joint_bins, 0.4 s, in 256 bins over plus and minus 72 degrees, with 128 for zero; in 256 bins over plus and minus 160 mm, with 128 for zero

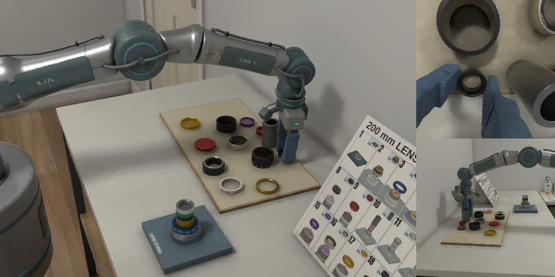R joints 9 72 36 7 71 4, 797 -89 27, 2 11 -99, 27 96 12, 36. Torso joints 163. Base. Camera 172 -1038 757, 33 78 -53, 92 -40 0

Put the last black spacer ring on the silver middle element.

128 125 130 128 129 128 67 128 128 128 128
